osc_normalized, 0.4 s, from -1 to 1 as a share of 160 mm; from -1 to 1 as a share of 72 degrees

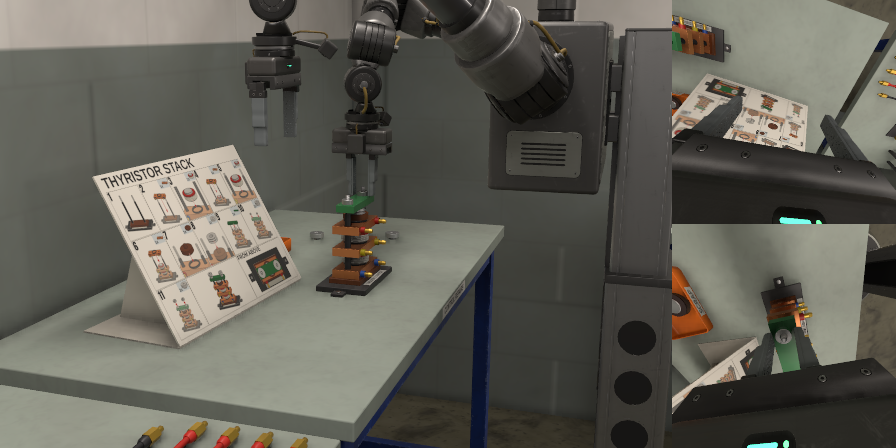R 414 -42 179, 0 0 -100, -100 2 0, 29. L 449 311 328, 0 0 -100, 0 100 0, 110. Base. Camera -77 1574 487, 31 -92 -22, -95 -32 0

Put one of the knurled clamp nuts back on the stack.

[0.003, 0.001, 0.049, 0.000, 0.000, 0.000, 0.35, 0.000, 0.000, 0.000, 0.000, 0.000, 0.000, -1.00, 0.000, 0.000, 0.000]
